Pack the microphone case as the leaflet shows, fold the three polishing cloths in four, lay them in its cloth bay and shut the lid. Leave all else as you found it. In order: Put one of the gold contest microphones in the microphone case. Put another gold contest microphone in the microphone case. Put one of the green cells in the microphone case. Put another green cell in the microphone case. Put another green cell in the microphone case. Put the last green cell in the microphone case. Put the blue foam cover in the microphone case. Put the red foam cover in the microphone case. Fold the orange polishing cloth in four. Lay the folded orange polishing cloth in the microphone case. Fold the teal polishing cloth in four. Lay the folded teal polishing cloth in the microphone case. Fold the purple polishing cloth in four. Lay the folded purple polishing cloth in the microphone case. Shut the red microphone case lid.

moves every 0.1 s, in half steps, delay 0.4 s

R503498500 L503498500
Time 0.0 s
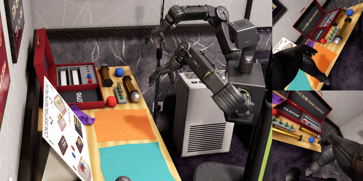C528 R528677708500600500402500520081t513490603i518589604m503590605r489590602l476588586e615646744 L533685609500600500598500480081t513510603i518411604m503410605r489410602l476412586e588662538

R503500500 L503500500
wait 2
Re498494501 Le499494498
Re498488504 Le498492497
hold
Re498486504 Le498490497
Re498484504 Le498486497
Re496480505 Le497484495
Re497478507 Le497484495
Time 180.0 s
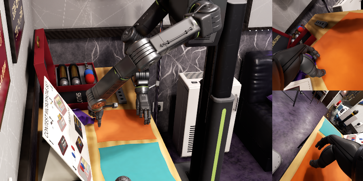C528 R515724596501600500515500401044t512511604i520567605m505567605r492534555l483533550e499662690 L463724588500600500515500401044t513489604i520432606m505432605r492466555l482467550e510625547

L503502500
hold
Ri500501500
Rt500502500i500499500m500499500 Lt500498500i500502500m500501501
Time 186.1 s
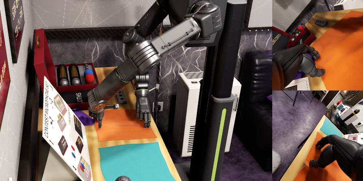C528 R515727595500600500515500401047t513511604i520572605m505568605r492534555l482533550e500663688 L464725588500600500518500402042t512488604i520434605m505433605r492466555l482467550e511626545

R501496504i500497500
R501490504t500504500i500499500m500498500
R502488506t501513499i500495500m500494499r500500498l500500499
R500490510500496500500t501522497i500491499m500489498l501500498
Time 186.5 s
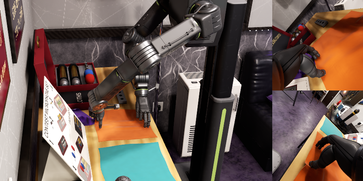C528 R515727595500600500515500401051t513508604i519572605m505570605r492534555l482533550e500663689 L464725588500600500518500402044t512489604i520432605m505432605r492466555l482467550e511626545

R499496513t501519497i500491499m500490498r500500497
R498498514498494501500t499492501i500502500m500503501r500500501l500500501
Rt499485502
R500498507
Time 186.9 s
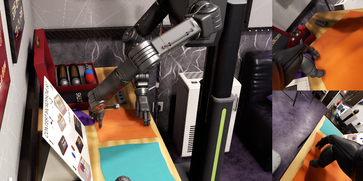C528 R515725596500600500515500401040t513515604i519568605m505567604r492534555l482533550e499662690 L464725588500600500518500402044t512489604i520432605m505432605r492466555l482467550e511626545

R501500504500498500500
hold
hold
hold
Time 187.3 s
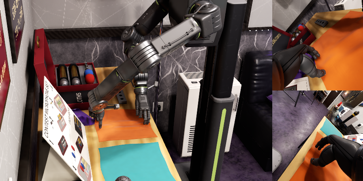C528 R515725598500600499518499402040t512515604i519567605m505567605r492534555l482533550e498661691 L464725588500600500518500402044t512489604i520432605m505432605r492466555l482467550e511626545

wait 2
R504498502 L502498503
hold
L504496502
L504498502
hold
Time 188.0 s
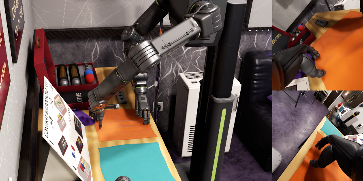C528 R514725598500600500519500402044t512511604i519568605m505568605r492534555l482533550e498661691 L464725588500600500518500402044t512489604i520432605m505432605r492466555l482467550e511626545

hold
R501502502 L502500503
R501504502497500500500 L502502503503500500500
R503506500 L502506503
R503506500497500500500 L502506503503500500500
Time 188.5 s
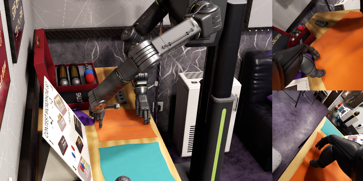C528 R515725598500600500519500402044t512511604i519568605m505568605r492534555l482533550e498661691 L464725588500600500518500402044t512489604i520432605m505432605r492466555l482467550e511626545

R502506499496500501500 L501506504503500500500
R502506499 L502506503503500500500
R500504500497500500500 L502504503503500500500
R501504502
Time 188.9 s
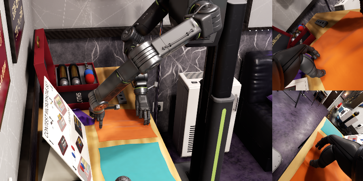C528 R515726598500600499519499402044t512511604i519568605m505568605r492534555l482533550e498661692 L464726588500600501518501402044t512489604i520432605m505432605r492466555l482467550e511627545

hold
Lt501499500m501500500
Lt501498501
Lt502498501
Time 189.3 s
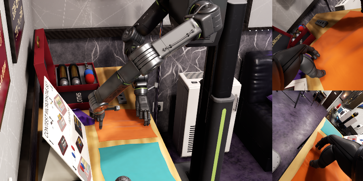C528 R515727597500600497519497402045t512510604i519568605m505568605r492534555l482533550e499662692 L465726589500600503518503402045t512490604i520432605m505432605r492466555l482467550e512628545

R501504502500500500500t501501500 L501502502497500500500
R500504500503500500500 L501504502494500499500
Rt501502501
Lm499500500
Lt501498500
R501504502
Rt501502500
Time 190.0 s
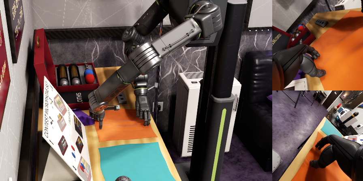C528 R515727597500600498519498402045t512510604i519568605m505568605r492534555l482533550e499662691 L464726589500600501518501402045t512490605i520432605m506432605r492466555l482467550e511628546

Rt500503500i500497500m500497500 Lt501497500i500503500m500502501
Rt500505499i500495500m500495500 Lt500495499i500505500m500504500
Lm500505500
Ri500495500m500495500 Lt500495500i500505500
Rt500505500i500495500m500495500 Lt500496500i500505500m500504501
Ri500495500m500495500 Lt500496500i500505500m500504501
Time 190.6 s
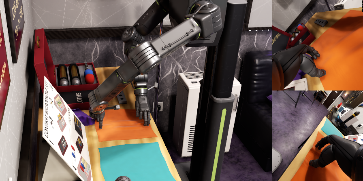C528 R515727597500600499519499402044t513511605i519567605m505567605r492534555l482533550e499662691 L464726589500600500518500402044t513489605i520433605m505433605r492466555l482467550e511628546

Rt500505500i500495500m500495500 Lt500496500i500505500m500504500
Ri500495500m500495500 Lt500496500i500505500m500505500
Rt500505500i500495500m500495500 Lt500496500i500505500
Rt500505500i500495500m500495500 Lt500496500i500505500m500504501
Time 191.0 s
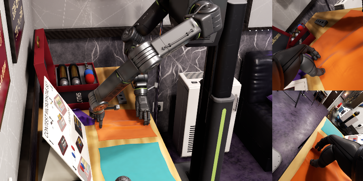C528 R515727597500600499519499402035t512513604i520562605m505561605r492534555l482533550e499662691 L464726589500600501518501402034t513485604i520439605m505437605r492466555l482467550e511628546

Rt500505500i500495500m500495500 Lt500495500i500505500m500504501
Rt501505500i500495500m500495500 Lt500495500i500505500m500504500
Rt501506500i500494500m500495500 Lt500495500i500506500m500505500
Rt501506500i500494500m500495500 Lt500495500i500506500m500504500
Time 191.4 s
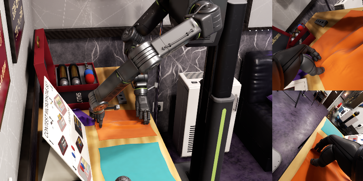C528 R515727597500600498519498402027t512516604i520556605m505555605r492534555l482533550e499662691 L464726589500600501518501402025t513481605i520445605m505442605r492466555l482467550e511628546

Rt500506500i500494500m500495500 Lt500495500i500506500m500504501
Rt500506500i500494500m500495500 Lt500494500i499506500m500504501
Rt500506500i500494499m500495500 Lt500494500i499506499m500504501
Rt500507500i500493498m500495500 Lt500494500i499506498m500505500
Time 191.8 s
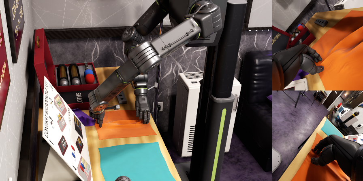C528 R515727597500600498519498402018t512519605i520550606m505549605r492534555l482533550e499662691 L464726589500600501518501402015t513477605i520451606m505447605r492466555l482467550e511628546

Rt500507500m500495500 Lt500493499m500505500
Rt501507500 Lt500496499i500503499m500505500
Rt501510497i499497499m499496498 Lm500505500
Rt502522492i496492496m498490494r500500498l501500498 Lm500505500
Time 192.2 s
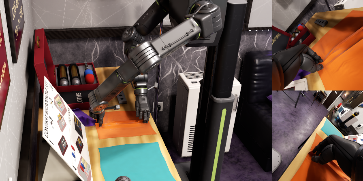C528 R515727597500600498519498402006t512525605i520543606m505543605r492534555l482533550e499662691 L464726589500600501518501402004t513472605i520457606m505453605r492466555l482467550e511628546

Rt504532485i494486493m497485490 Lt501489497i498503499m500503498
Rt505534484i495486493m497484490r500500497 Lt502477492i497508497m499507495r500500498l500500498
Ri496485493l501500498 Lt504467485i495512494m499511492
Ri495486493r500500498 Lt504467484i494514493m499513492r500500497
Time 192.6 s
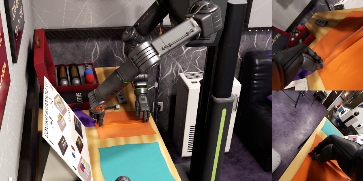C528 R515726597500600498519498402001t512527606i521540605m506540606r492534555l482533550e499662691 L464726589500600500518501402000t513471605i521460605m505458605r492466555l482467550e511628546

Rr500500498l500500498 Ll501500498
Rr500500498l500500498 Lt505468484r500500498
Rr499500498 Lr500500498l501500498
Rr499500498l500500498 Lr500500498l500500498
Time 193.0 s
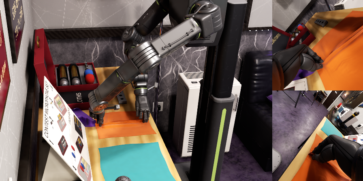C528 R515726597500600498519498402000t512527605i520539605m506539606r492534552l483533548e499662691 L464726589500600500518500402000t512469605i521461605m504459605r492466554l482467549e511628546

Rr500501498l500501498 Lr499500498
Lr499500498l500500498
Rr500501499
Rl500501499 Lr500499498l500499499
Rr499501499 Ll500499499
hold
R501504502r500501499l500501500 Lr500499499l500499499
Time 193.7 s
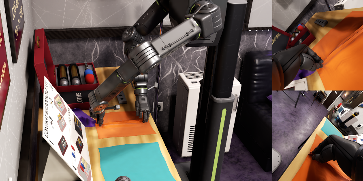C528 R515726597500600498519498402000t512527605i519539604m506539606r492535548l482534544e499662691 L464726589500600500518500402000t512469605i521461605m505459605r492467549l482467545e511628546

R501500502 L503498500
R503496500503498500500 L503494500500498500500r500499500
R503490500 L503490500r500499500
R504484499503496500500 L504484499498496501500
R507476495 L505476494
R509468491 L507466490
R508462487 L507462485500498500500
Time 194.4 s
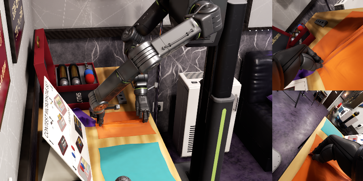C528 R515726597500600499519499402000t512527605i519539604m506540606r492536547l482535543e498662691 L465726589500600501519500402000t512468605i521461605m505459605r492465547l482465543e511627546

R505460487500498500500 L507458483e511476475
R506458484 L507460483e514476475
R505462487 L507462485499498498500e515478477
R506472491500498500500 L505472489
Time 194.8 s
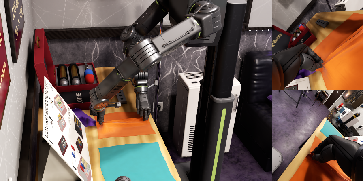C528 R516723596500600500520500402000t512527605i519539604m506540606r492536547l482535543e497660690 L465723588500600500520500402000t512468605i521461605m505459605r492464547l482465543e511623543

hold
hold
hold
hold
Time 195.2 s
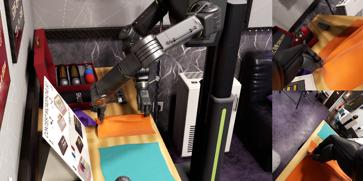C528 R516716593500600500521500402000t512527605i519539604m506540606r492536547l482535543e495659688 L466716584500600500521500402000t512468605i521461605m505459605r492464547l482465543e514618538

hold
R504478492 L504478492
R506458484 L506456481500498500500e523476474
R508442477 L509440474500496500500e529472465
R510438476 L509438471e532472465
R510436476 L509438471500496500500
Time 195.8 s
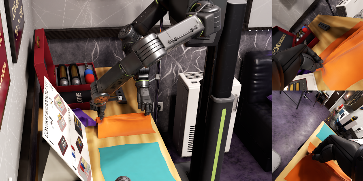C528 R516714593500600500522500402000t512527605i519539604m506540606r492536547l482535543e495658687 L466714584500600500522500402000t512468605i521461605m505459605r492464547l482465543e515617537

R509440479 L506440474500496500500
R507458485 L504458482
hold
hold
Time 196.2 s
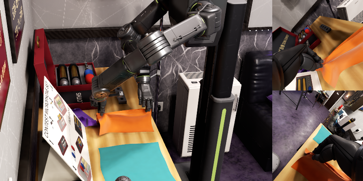C528 R517707590500600500522500402000t512527605i519539604m506540606r492536547l482535543e493656684 L467707580500600500523500403000t512468605i521461605m505459605r492464547l482465543e519612532

hold
hold
hold
hold
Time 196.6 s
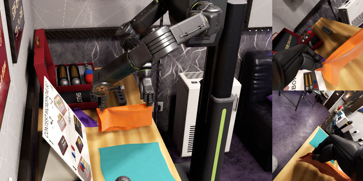C528 R518698586500600500522500402000t512527605i519539604m506540606r492536547l482535543e492654680 L468698576500600500525500403000t512468605i521461605m505459605r492464547l482465543e522607528

hold
hold
hold
hold
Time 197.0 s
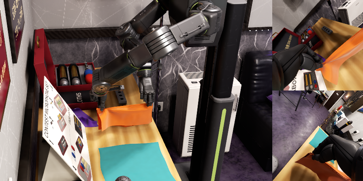C528 R518698586500600500522500402000t512527605i519539604m506540606r492536547l482535543e492654680 L468698575500600500525500403000t512468605i521461605m505459605r492464547l482465543e522607528

hold
hold
hold
hold
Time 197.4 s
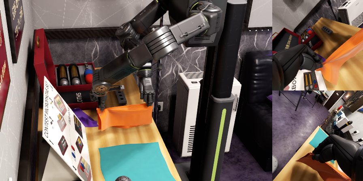C528 R518698586500600500522500402000t512527605i519539604m506540606r492536547l482535543e492654680 L468698575500600500525500403000t512468605i521461605m505459605r492464547l482465543e522607528

hold
hold
hold
hold
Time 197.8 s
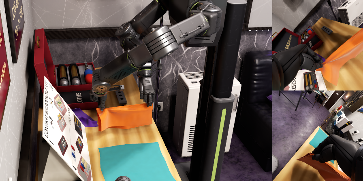C528 R518698586500600500522500402000t512527605i519539604m506540606r492536547l482535543e492654680 L468698575500600500525500403000t512468605i521461605m505459605r492464547l482465543e522607528

hold
hold
hold
hold
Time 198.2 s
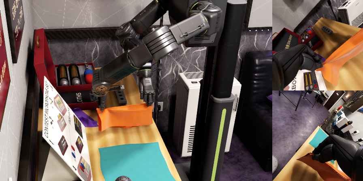C528 R518698586500600500522500402000t512527605i519539604m506540606r492536547l482535543e492654680 L468698575500600500525500403000t512468605i521461605m505459605r492464547l482465543e522607528

hold
hold
hold
R499508516 L499506513500502500500
